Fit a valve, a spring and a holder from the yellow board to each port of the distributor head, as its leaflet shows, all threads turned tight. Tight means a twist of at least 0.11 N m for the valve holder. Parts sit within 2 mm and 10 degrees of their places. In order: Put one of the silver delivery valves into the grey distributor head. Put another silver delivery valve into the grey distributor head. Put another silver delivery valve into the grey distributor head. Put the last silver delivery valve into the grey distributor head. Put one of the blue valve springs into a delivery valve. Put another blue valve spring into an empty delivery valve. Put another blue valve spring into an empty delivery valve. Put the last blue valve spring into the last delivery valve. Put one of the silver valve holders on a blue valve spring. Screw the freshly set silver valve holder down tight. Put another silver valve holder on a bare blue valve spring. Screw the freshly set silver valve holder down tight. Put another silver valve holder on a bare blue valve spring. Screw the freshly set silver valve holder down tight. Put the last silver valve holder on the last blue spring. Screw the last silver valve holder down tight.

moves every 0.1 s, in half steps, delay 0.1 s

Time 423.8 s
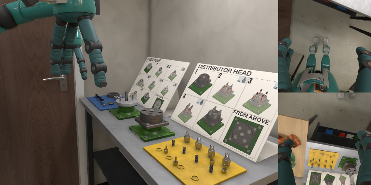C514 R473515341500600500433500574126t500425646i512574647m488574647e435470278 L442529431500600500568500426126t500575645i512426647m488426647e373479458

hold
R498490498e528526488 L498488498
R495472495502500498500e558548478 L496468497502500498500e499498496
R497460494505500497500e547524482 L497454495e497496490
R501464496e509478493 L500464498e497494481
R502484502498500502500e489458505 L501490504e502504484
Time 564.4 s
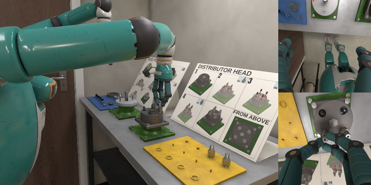C514 R525558441500600500470500595000t500491645i512510647m488501644e499499371 L461521484500600501548501412126t500575645i512426647m488426647e398483519

R501500494500618502500
R499500496500618502500e499490496
R497500495500616502500
R497500497500616502500
R497500497500618502500e499488498
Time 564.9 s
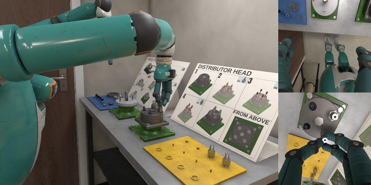C514 R524558440500600501569499572000t500490645i512510647m488501644e499496370 L461521484500600501548501412126t500575645i512426647m488426647e398483519

R494500499500618502500
R494500501500616502500
R496500501500616502500e497488503
R495500503500616502500
R495500505500618502500
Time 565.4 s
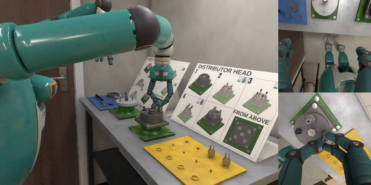C514 R523558440500600500596500474000t500490645i512510647m488501644e499494369 L461522484500600501548501412126t500575645i512426647m488426647e398483519

R497500505500618502500e494486507
R497500505500616502500
R499500506500616502500
R499502506500610502500e493488511
R499502504500570502500
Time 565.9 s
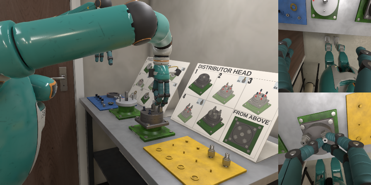C514 R522558441500600500523500403000t500490645i512510647m488501644e498491371 L461522484500600501548501412126t500575645i512426647m488426647e398483519

hold
R500500502
R500500502500500500500
hold
Rt500506497i500490496
Rt500502499i500497499m500499500
Rt500499500i500501500m500501500
Rt500498500i500502500m500503500
Rt500496500i500503500m500504500
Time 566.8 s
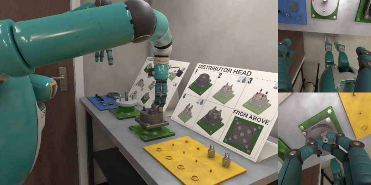C514 R522558442500600500502500400000t500489645i512512647m488501644e497489372 L461522484500600501548501412126t500575645i512426647m488426647e398483519

Rt500495500i500503499m500505500
Ri500504499m500510501
Rt500497500m500510502
Ri500501500m500509502
hold
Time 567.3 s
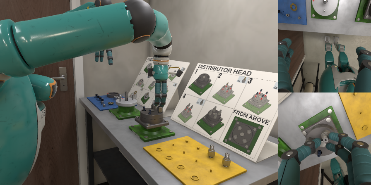C514 R522558442500600500502500400013t500484645i512517646m488511645e497489372 L461521484500600501548501412126t500575645i512426647m488426647e398483519

R500500498500492500500m500503501
R501498496500454500500
R501494496500414498500
R503496497500394498500
R503498495500390498500e506506493
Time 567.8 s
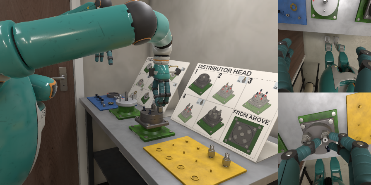C514 R522557441500600500543500410015t500484645i512516646m488515646e498491371 L461521484500600500548501412126t500575645i512426647m488426647e398483519

R503500495500390498500
R503498497500388498500
R505498497500388500500e503510497
R505500497500390500500
R504502499500390498500
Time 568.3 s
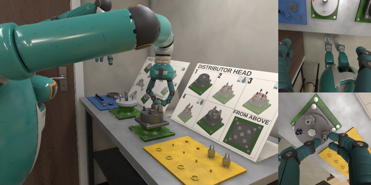C514 R523557440500600500600500490015t500484645i512516646m488515646e499493370 L461521484500600500548501412126t500575645i512426647m488426647e398483519

R506500499500390498500e500508500
R506500501500388498500
R505500503500388498500
R503504503500390500500e501510504
R505500505500390498500
